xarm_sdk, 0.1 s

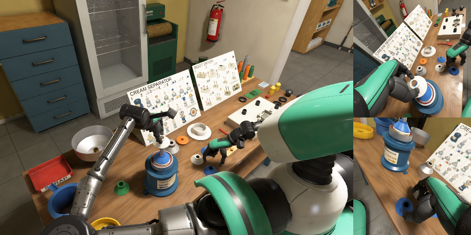R 434 -27 801, -20 17 -96, 64 76 0, 37, tips 16 11 124, 15 83 125, 6 43 74, -10 40 66, -22 39 59. L 458 219 1018, -11 -23 -97, -90 43 0, 15, tips 15 -26 124, 15 -66 125, 6 -44 66, -10 -41 59, -22 -40 54. Camera -80 401 1586, 70 -31 -64, -36 -93 6
right.set_servo_cartesian([433.8, -27.4, 800.5, 179.8, -15.4, 139.9])
right.set_gripper_position(328)
right.move_thumb(15.5, 11.0, 124.3)
right.move_index(14.9, 82.6, 125.0)
right.move_middle(5.7, 43.4, 74.4)
right.move_ring(-9.7, 39.9, 66.0)
right.move_little(-21.7, 38.9, 59.3)
left.set_servo_cartesian([457.9, 219.3, 1018.2, -179.8, -14.7, -115.3])
left.set_gripper_position(130)
left.move_thumb(15.2, -25.8, 124.0)
left.move_index(15.1, -66.5, 125.1)
left.move_middle(6.4, -44.4, 66.4)
left.move_ring(-10.0, -41.3, 59.3)
left.move_little(-21.7, -40.2, 53.6)

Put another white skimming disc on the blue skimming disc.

right.set_servo_cartesian([434.5, -27.1, 800.2, 179.8, -15.4, 139.9])
right.set_gripper_position(330)
right.move_thumb(14.7, 10.4, 124.2)
right.move_index(14.9, 82.9, 124.8)
right.move_middle(5.7, 43.4, 74.6)
right.move_ring(-9.8, 39.8, 66.0)
right.move_little(-21.5, 38.9, 59.3)
left.set_servo_cartesian([456.5, 217.8, 1009.4, -179.9, -15.0, -115.5])
left.set_gripper_position(4)
left.move_thumb(15.2, -28.8, 123.0)
left.move_index(16.1, -62.2, 124.3)
left.move_middle(6.3, -44.5, 66.4)
left.move_ring(-10.4, -41.5, 59.6)
left.move_little(-21.3, -40.2, 53.4)
